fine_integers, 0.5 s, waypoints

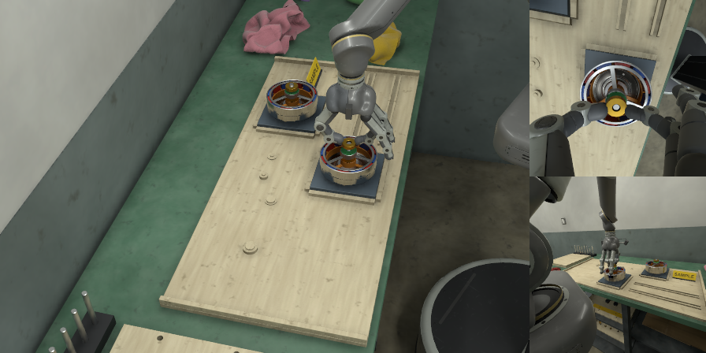R 452 284 120, 0 -2 -100, -88 -48 1, 25, tips 0 -27 158, 30 95 176, 0 21 160, -30 94 176. Camera -224 1376 1174, 49 -56 -67, -78 -62 -6
45222,28439,11955,26846,-15915,198,2460,0,-2704,15833,3034,9517,17607,0,2087,16026,-3034,9386,17640

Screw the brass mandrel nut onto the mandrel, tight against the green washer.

45216,28473,11760,24452,-19389,177,962,0,-1901,15527,3034,9417,17607,0,794,15409,-3034,9486,17640
